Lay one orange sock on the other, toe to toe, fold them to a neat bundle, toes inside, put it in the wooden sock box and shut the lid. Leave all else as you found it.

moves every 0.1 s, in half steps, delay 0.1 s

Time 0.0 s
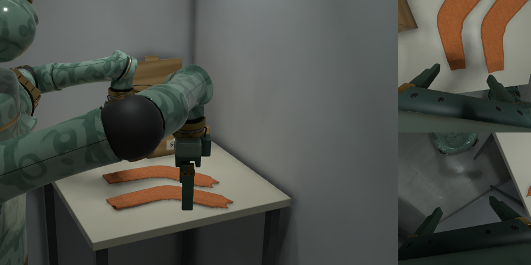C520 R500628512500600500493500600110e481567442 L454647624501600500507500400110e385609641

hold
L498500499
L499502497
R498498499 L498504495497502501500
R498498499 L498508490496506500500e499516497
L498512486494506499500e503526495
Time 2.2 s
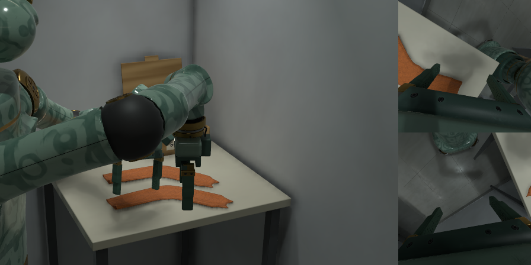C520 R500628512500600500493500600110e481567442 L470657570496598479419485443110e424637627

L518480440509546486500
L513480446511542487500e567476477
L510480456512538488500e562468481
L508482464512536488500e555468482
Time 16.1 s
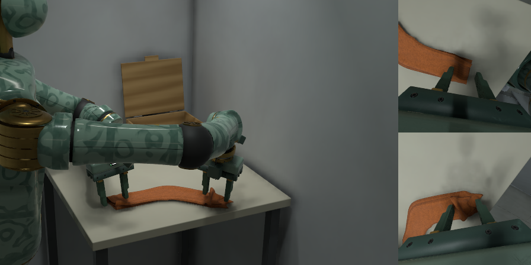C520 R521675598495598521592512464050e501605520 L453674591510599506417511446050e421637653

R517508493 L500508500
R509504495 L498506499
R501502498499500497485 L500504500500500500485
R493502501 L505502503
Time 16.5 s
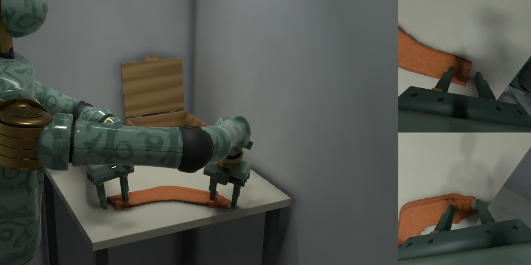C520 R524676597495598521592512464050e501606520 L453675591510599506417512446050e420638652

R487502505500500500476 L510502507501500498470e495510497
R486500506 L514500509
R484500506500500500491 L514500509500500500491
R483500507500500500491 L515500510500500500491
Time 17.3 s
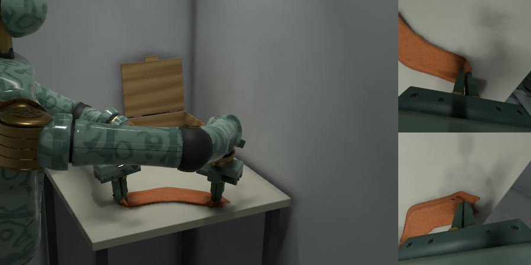C520 R518676599496598521592512464002e501606520 L457675594510599506417512446004e419639652

R487486505501498503500 L502496501504500491500
R479472507502498505500 L500490500509500486500
R472464511504496506500 L498484499511500483500
R478468509502496505500 L499484497509500486500e518472504
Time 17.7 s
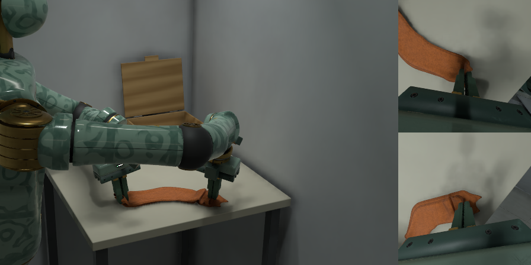C520 R514671601493597522593515465002e501604520 L458673594519598512418522447004e420637653

R484478506 L500490500507500490500e517472506
R492488503501498503500
R497496501
L498498499
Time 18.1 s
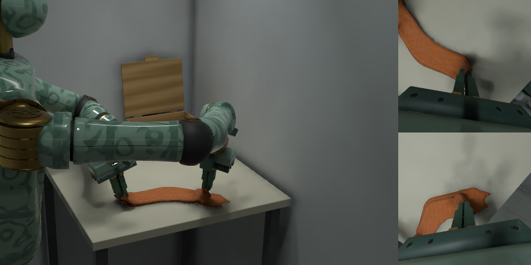C520 R512668602490597522593517467002e501602520 L458672595523596515419527448004e422634654

hold
hold
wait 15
R501498498497502492500
R505496498493506483500
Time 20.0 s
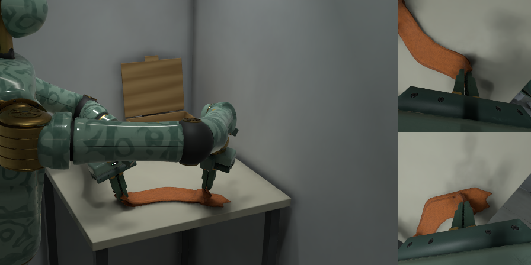C520 R513668602491597522593516467002e501602520 L458672594523596515419527448004e422634654

R510494498488508470500
R514492498483510461500
R516492494482510456500
R514490494482510456500
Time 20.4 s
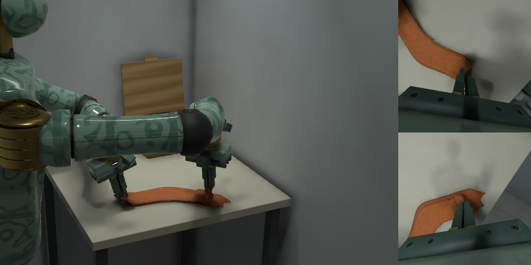C520 R515667602515598512591491461002e500595526 L458672594523596515419527447004e422634654

R511492496485508466500
R507494499491506478500
R503496499496504489500
hold
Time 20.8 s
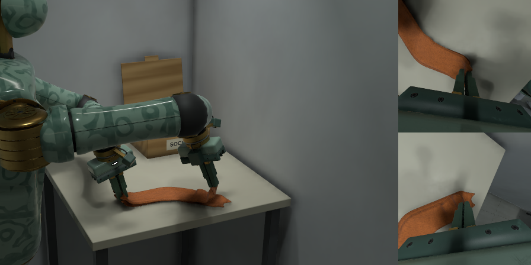C520 R518666601538593502584467458002e498591531 L458672594523596514419527448004e422634654

hold
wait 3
R498500499498500499500
hold
hold
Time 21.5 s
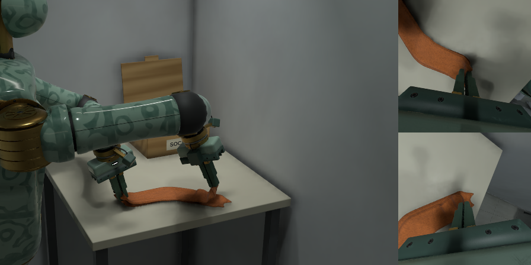C520 R517666601538593501584466458002e497591532 L458672594523596515419527447004e422634654

hold
R504502497502500501500
R508506493502498501500
R514512489503498504500
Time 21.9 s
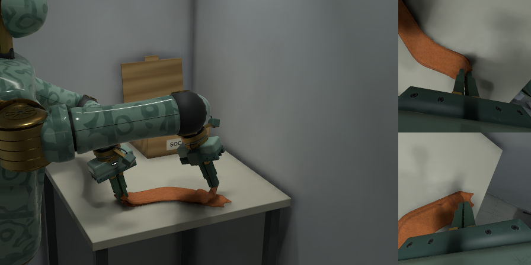C520 R518667600537593502584467458002e498592531 L458672594523596514419527447004e422634654

R520516485504498506500
R520518487505498509500
R515518492506498512510
R510516494505496513505
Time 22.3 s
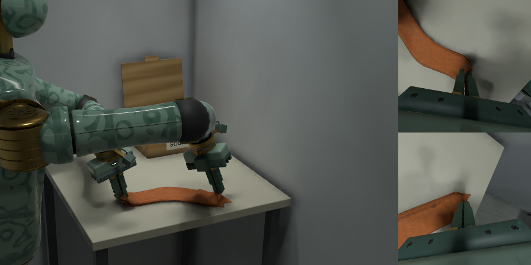C520 R522670598532595505587473458002e500596526 L458672594523596514419527448004e422634654

R506514496506496516535
R498506499511496523500
R491496505513494528535
R490492506511494523500
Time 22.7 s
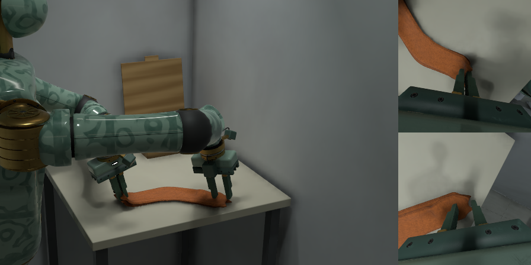C520 R523673598517598512591489460049e501599522 L458672594523596514419527448004e422634654

R493492505507496517500
R496496503505498509500
hold
hold
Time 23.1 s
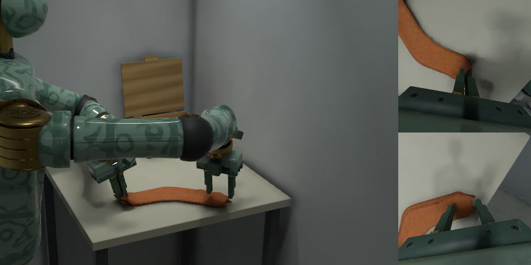C520 R521672599507598517592500462050e501601521 L458672594523596515419527447004e422634654

R498498499
hold
R502506496503500508500
R505514494506498516500
R505518494506498516500
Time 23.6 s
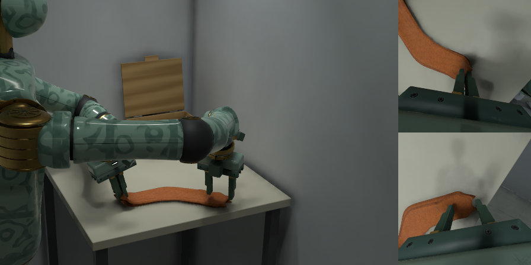C520 R522673598501598519592506462050e501603520 L458672594523596514419527448004e422634654

R501514498504498511500
R499508502
R499506502501500503500
R500506500
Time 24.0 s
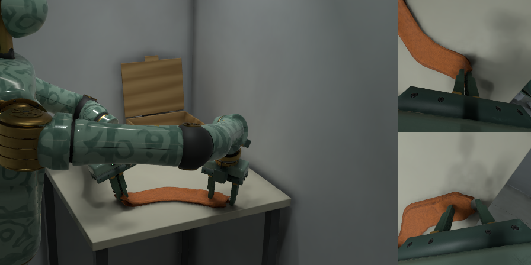C520 R522676598495598520592512463050e501605520 L458672594523596515419527447004e422634654

R500506500
R497506501
L500500500
hold
